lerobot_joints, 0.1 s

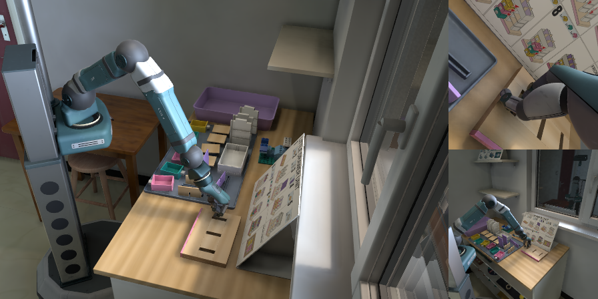R joints 53 47 102 -1 -17, 414 -461 30, -18 -6 -98, 77 -63 -11, 0, tips 51 49 112, 20 48 121, 5 40 64. Torso joints 606. Base. Camera 49 -1319 948, 34 75 -56, 92 -38 5
{"j1.pos": 52.9, "j2.pos": 47.1, "j3.pos": 101.7, "j4.pos": -0.8, "j5.pos": -17.4, "grip.pos": 0, "thumb_x.pos": 50.9, "thumb_y.pos": 49.1, "thumb_z.pos": 112.5, "index_x.pos": 20.2, "index_y.pos": 47.7, "index_z.pos": 121.0, "middle_x.pos": 5.4, "middle_y.pos": 40.5, "middle_z.pos": 64.4, "t1.pos": 606.1, "forward.pos": 0.0, "left.pos": 0.0, "turn_left.pos": 0.0}

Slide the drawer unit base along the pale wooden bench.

{"j1.pos": 53.7, "j2.pos": 46.8, "j3.pos": 102.6, "j4.pos": -2.0, "j5.pos": -9.3, "grip.pos": 0, "thumb_x.pos": 50.4, "thumb_y.pos": 55.8, "thumb_z.pos": 109.9, "index_x.pos": 20.1, "index_y.pos": 47.6, "index_z.pos": 120.9, "middle_x.pos": 5.5, "middle_y.pos": 40.0, "middle_z.pos": 63.9, "t1.pos": 606.1, "forward.pos": -0.1, "left.pos": 0.0, "turn_left.pos": 0.0}
